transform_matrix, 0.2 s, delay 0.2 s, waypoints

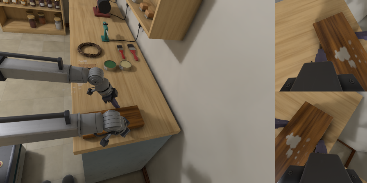R 965 -153 21, 42 22 -88, 49 -87 1, 0. L 954 -14 23, 48 -12 -87, -26 -97 -2, 0. Camera 774 -450 676, 36 59 -72, 93 -29 23
right matrix: 0.764 0.485 0.425 0.965 0.432 -0.874 0.221 -0.153 0.479 0.015 -0.878 0.021; gripper: 0.000
left matrix: 0.836 -0.261 0.482 0.954 -0.234 -0.965 -0.117 -0.014 0.496 -0.016 -0.868 0.023; gripper: 0.000

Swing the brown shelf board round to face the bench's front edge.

right matrix: 0.757 0.497 0.424 0.998 0.432 -0.868 0.246 -0.144 0.490 -0.003 -0.871 0.022
left matrix: 0.835 -0.275 0.477 0.989 -0.239 -0.961 -0.137 -0.025 0.496 0.000 -0.868 0.023
